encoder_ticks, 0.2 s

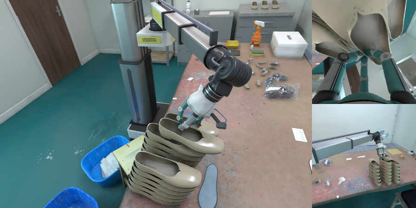R joints 59 248 244 -33 -101 91, 391 -828 271, -56 -11 -82, -72 -42 55, 0, tips 0 -6 146, 10 5 146, -4 3 145. Torso joints 743. Camera 499 -1294 728, -31 73 -60, 94 32 -9
2721,248,244,1670,900,3079,0,0,-6,146,10,5,146,-4,3,145,743

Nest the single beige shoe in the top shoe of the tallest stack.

2725,246,241,1668,903,3076,23,0,15,132,-18,-10,124,20,-11,124,741
